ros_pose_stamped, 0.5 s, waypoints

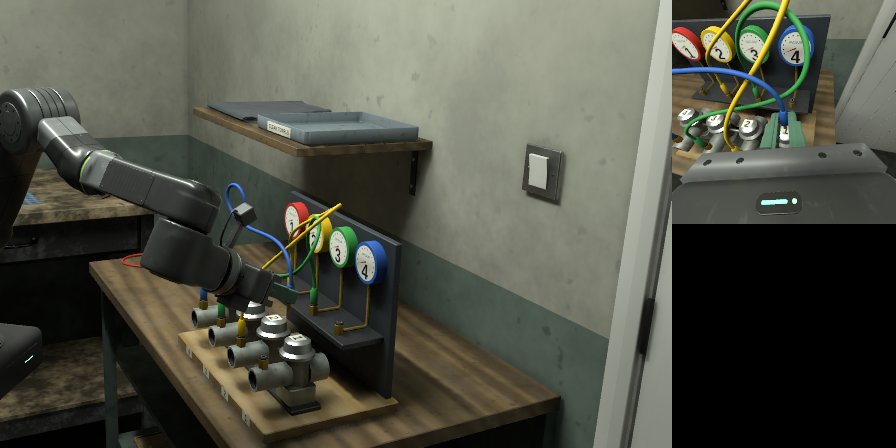R 744 -200 216, 54 71 -46, 79 -61 0, 11. Base. Camera 954 -1321 648, -12 96 -27, 99 13 5
pose: {position: {x: 0.7443, y: -0.1999, z: 0.2163}, orientation: {x: -0.767, y: -0.378, z: -0.465, w: 0.231}}
gripper: {position: 0.0113}
base: {forward: 0.0000, left: 0.0000, turn_left: 0.000}

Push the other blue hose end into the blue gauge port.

pose: {position: {x: 0.8132, y: -0.1422, z: 0.2023}, orientation: {x: -0.743, y: -0.416, z: -0.457, w: 0.256}}
gripper: {position: 0.0000}
base: {forward: 0.0002, left: 0.0000, turn_left: 0.000}
